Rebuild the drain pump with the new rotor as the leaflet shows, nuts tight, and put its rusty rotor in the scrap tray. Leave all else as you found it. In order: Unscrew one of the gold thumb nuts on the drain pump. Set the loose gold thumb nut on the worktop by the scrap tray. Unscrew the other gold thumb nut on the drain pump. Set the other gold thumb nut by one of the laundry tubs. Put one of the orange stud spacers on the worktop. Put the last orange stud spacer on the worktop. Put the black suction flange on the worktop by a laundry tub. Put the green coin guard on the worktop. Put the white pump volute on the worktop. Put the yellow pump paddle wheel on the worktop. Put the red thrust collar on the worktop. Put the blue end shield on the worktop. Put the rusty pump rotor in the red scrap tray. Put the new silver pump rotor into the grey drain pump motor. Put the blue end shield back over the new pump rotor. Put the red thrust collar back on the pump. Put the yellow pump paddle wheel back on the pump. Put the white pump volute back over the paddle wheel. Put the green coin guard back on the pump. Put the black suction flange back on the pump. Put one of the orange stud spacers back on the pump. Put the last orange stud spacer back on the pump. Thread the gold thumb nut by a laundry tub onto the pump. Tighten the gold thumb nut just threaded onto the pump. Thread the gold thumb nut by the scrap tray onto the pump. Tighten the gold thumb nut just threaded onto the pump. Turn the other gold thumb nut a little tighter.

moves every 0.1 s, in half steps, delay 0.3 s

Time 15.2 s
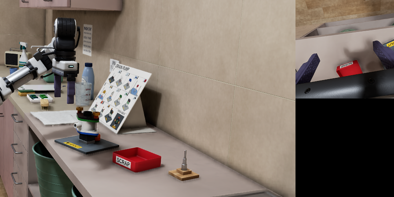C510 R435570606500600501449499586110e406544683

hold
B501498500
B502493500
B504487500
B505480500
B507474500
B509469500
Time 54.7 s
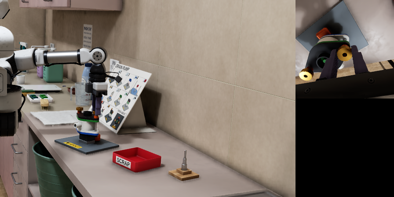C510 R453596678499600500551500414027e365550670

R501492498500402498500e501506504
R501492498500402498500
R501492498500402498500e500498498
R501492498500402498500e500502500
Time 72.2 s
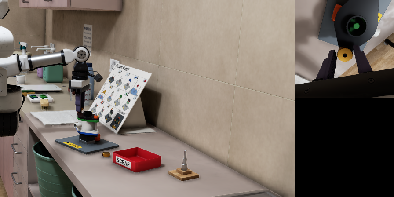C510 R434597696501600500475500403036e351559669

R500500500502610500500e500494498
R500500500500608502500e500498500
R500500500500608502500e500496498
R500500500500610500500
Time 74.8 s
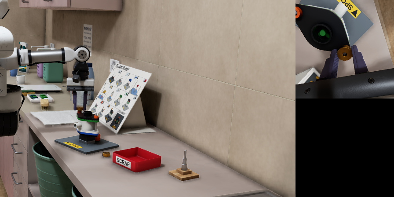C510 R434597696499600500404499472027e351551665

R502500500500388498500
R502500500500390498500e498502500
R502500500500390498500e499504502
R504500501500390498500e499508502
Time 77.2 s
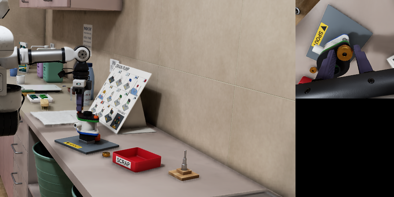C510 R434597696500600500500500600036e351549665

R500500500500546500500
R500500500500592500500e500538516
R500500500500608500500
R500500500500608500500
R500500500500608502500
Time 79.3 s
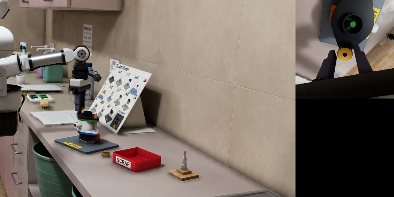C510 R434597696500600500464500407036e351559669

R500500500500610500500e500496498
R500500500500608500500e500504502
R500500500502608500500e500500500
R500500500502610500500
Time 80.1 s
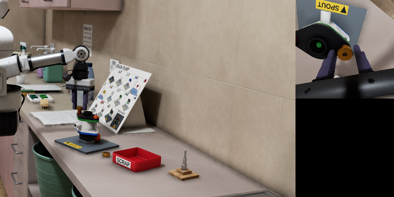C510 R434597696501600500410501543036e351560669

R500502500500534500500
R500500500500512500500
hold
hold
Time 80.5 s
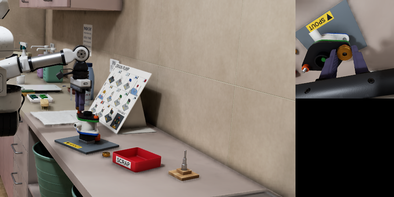C510 R434597696500600500452500587028e351561670

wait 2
R500500500500454500500
R500500500498408500500e497468488
R500500500498392500500
R500500500498390500500
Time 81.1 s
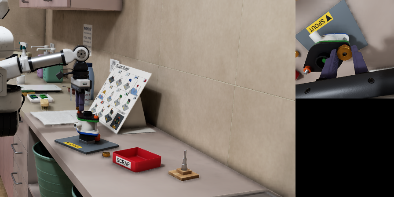C510 R434597696500600500454500589027e351562670

R500500500498390499500
R502500500498390499500
R502500500500388498500e500486494
R502500500500388498500
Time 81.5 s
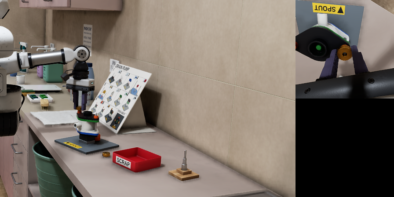C510 R434597696500600500406500534027e351555667

R502500500500390498500e499506502
R502500500500390498500
R502500500500390498500e499508502
R502500500500390498500e498504500
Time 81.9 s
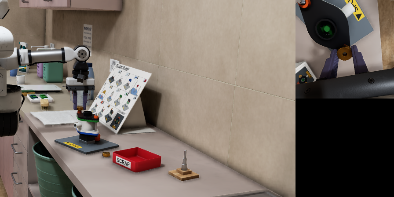C510 R434597696500600500412500453027e351550665

R502500500500390498500e498502500
R502500500500390498500e498500500
R502500501500390498500e499506502
R502500501500390498500e500502500
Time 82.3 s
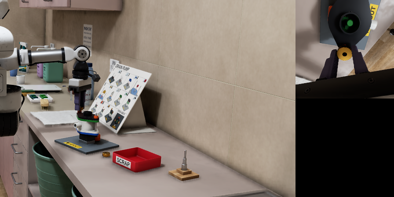C510 R434597696499600500475500403027e351551665

R502500501500388498500e498506500
R502500501500388498500e498504500
R502500501500390498500e497496497
R502500501500390498500e498500500
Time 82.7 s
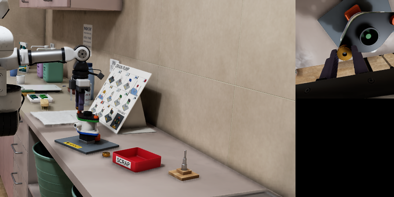C510 R434597696499600500554500416027e351551665

R502500501500390498500e496502499
R502500501501390498500e496506501
R502500501501390498500e496504499
R502500501501390498500e496506501
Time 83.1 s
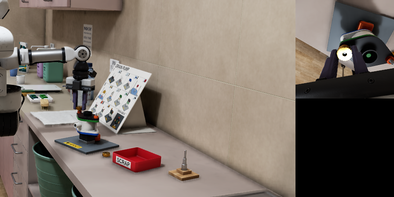C510 R434597696499600500599501483027e351550665

R500500502501388498500
R500500502501388498500e496502499
R500500502501390498500e496502499
R500500502501398498510e495498497
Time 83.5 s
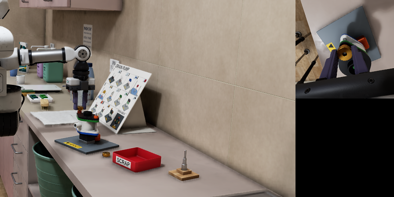C510 R434597696499600500579501561027e351551666

R500500500501434498509
hold
hold
R500500500500500500500
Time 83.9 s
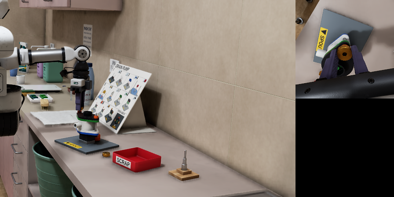C510 R434597696500600500510500599027e351550665

hold
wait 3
R500500500500546500500
R500500500500592500500
R500500502500608500500e502540518
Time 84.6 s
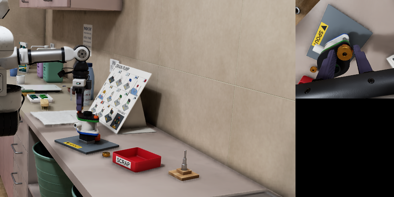C510 R434597696500600500500500600036e351550665

R500500500502608501500
R500500500502610501500
R500500500500610500500e501508504
R500500500500608500500
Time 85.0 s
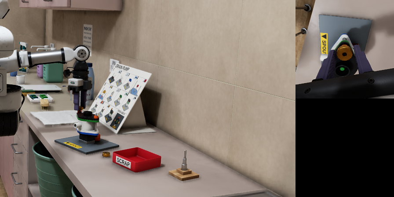C510 R434596696500600499551500586036e351555667

R500500500502608500500e500496498
R500502500502610500500e499492496
R500500500502610500500
R500500500500610500500e500500500
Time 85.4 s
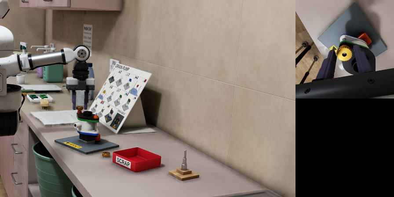C510 R434596696500600500598500522036e351559669

R500500500500608502500
R500500500502608501500e500496498
R500502500500610500500e500496498
R500500500500610500500
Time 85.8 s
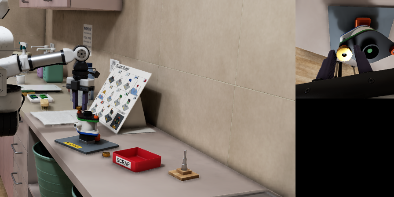C510 R434597696500600500582500443036e351559669

R500500500500608500500e500500500
R500500500500608500500
R500498500502610500500e500494498
R500500500502610500500e500494498
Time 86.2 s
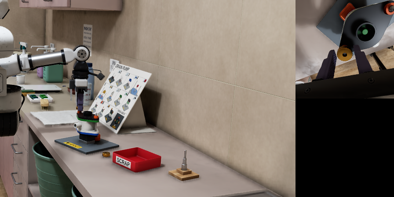C510 R434597696500600500514500401036e351559669

R500500500500610502500
R500502500500610500500e500500500
R500502500500608500500
R498500500502608500500e500494498
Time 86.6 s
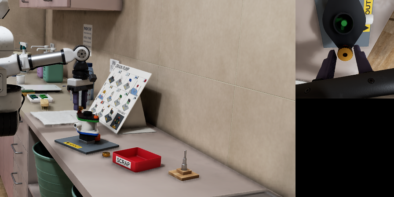C510 R434597696500600500437500422036e351559669

R500500500502610500500e501492498
R500500500500610502500
R500500500500610502500e502498500
R500500500500608500500e500496498
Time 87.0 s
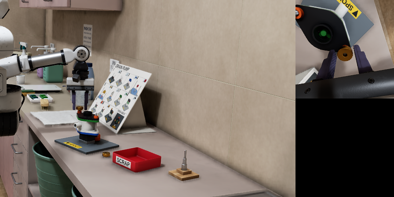C510 R434597696500600500400500493036e351559669

R500500500502602500464
R500500500502570500500
R500500500500534500500
R500500500500512500500
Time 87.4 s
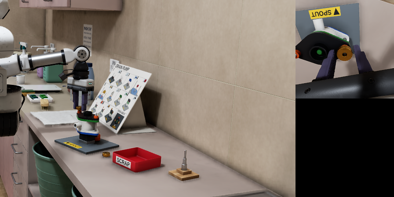C510 R434597696500600500427500568036e351559669

hold
hold
hold
hold
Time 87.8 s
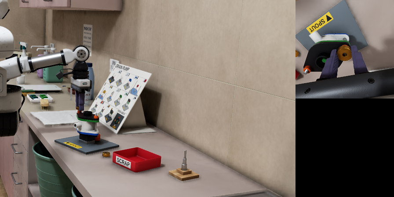C510 R434597696500600500454500589026e351562670

R500500500500454500500
R500500500500408500500
R500500500498392500500e497462486
R500500500498390500500
R500500500500390500500
